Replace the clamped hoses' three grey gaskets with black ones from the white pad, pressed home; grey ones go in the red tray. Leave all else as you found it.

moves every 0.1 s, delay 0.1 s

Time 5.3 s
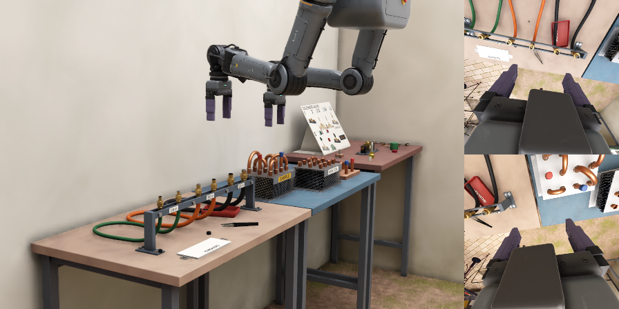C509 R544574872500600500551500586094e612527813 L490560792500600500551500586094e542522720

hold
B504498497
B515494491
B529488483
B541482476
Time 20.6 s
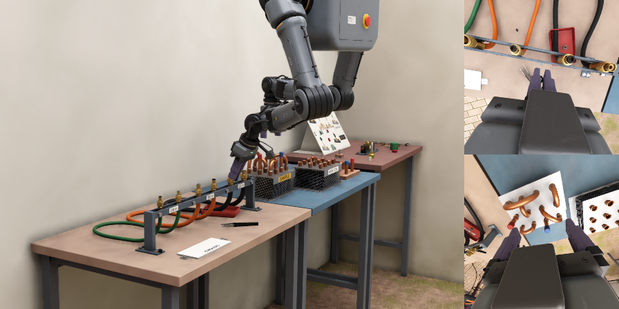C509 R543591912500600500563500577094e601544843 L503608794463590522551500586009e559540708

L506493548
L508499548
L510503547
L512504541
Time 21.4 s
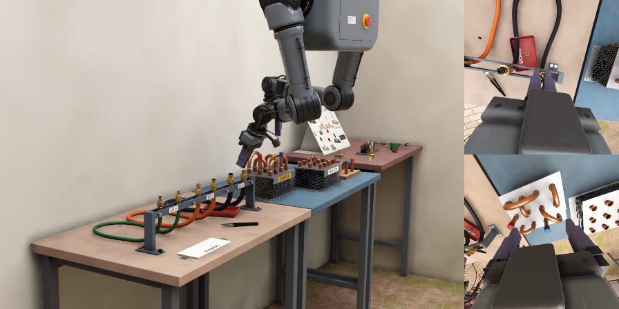C509 R543591912500600500563500577094e601544843 L510607827463590521550500586009e557544739

hold
hold
hold
hold
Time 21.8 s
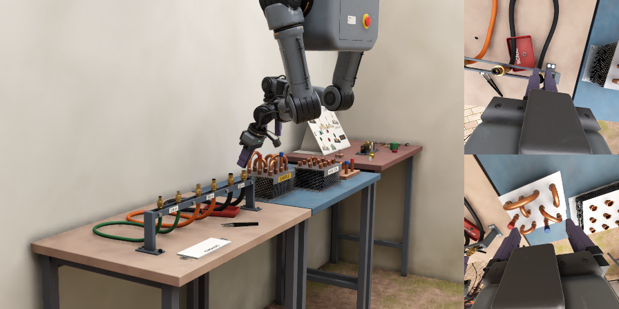C509 R542591912500600500563500577094e601544844 L510607828463590522550500586012e557544740

hold
L500503499
L500505499
L500506499
L500505500
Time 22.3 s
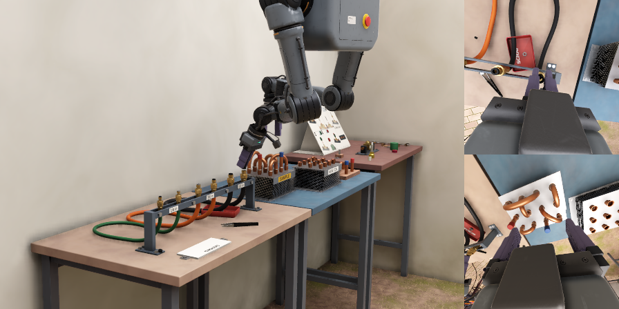C509 R542591912500600500563500577094e601544844 L510608828463590522551500586013e557544740

L500505500
L500504500
L500503500
hold
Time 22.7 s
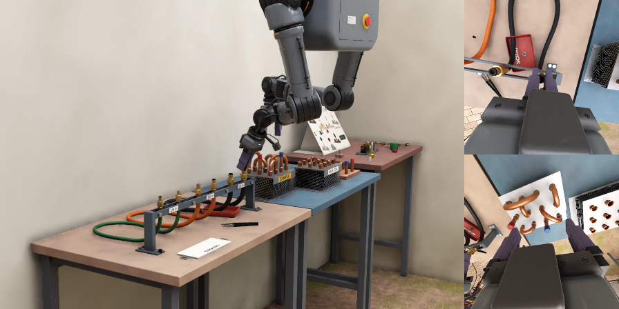C509 R542591912500600500563500577094e601544843 L510610828463590522551500586014e557543740

hold
L500502500499500500510
L500502500499500500506
hold
hold
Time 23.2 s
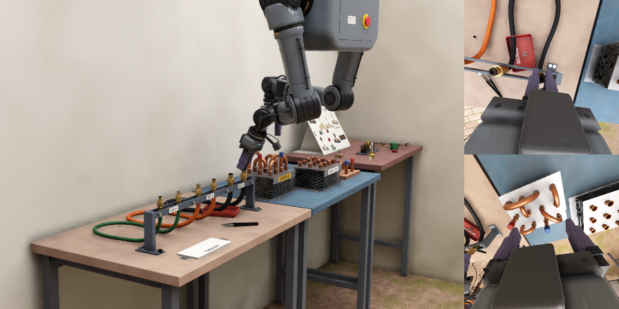C509 R542591912500600500563500577094e601544843 L510610828463591521550501586014e557543740

hold
hold
L500496500
L500490500
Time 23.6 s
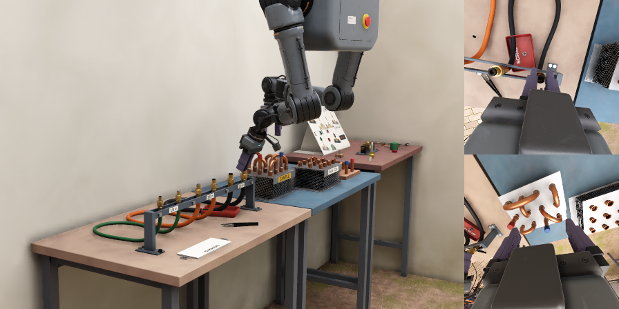C509 R542591912500600500563500577094e601544844 L510610828463591521551501586020e557544740

L500490499499501497480e491502501
L501496499496500492500e481503506
L501500499493500489500e479502513
L502502499492500488500
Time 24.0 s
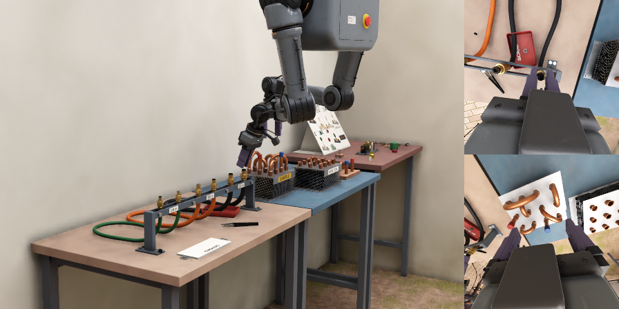C509 R542591912500600500563500577094e601544844 L511607828470594517551500586014e553544741

L503503498492500487500e482501517
L504502499493500487500e476501514
L503502499493500488500e473501512
L502502498492500488500
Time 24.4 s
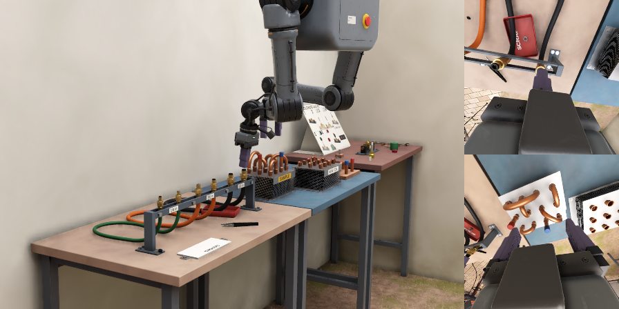C509 R542591912500600500563500577094e601544843 L512608827489599507551500586000e545545748

L502502498494500490500e485499508
L501504499
L501510498
L502514498
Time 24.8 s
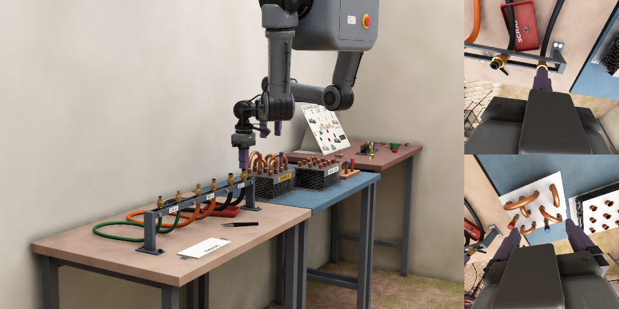C509 R542591912500600500563500577094e601544844 L513610826500600500551500586000e539544751

L502515498e513500498
L502516498
hold
hold
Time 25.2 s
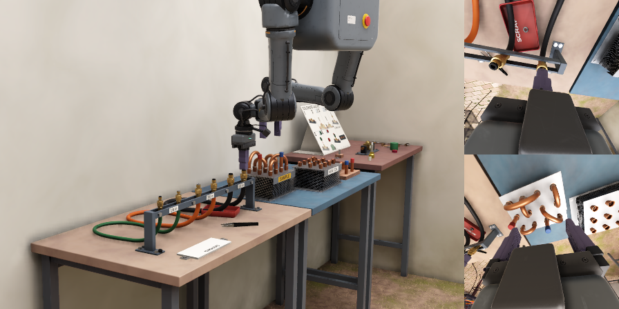C509 R542591912500600500563500577094e601544843 L512610826500600500551500586000e540544750

L502507499
L501499500
L501492500500500500500
L499485499500500500514
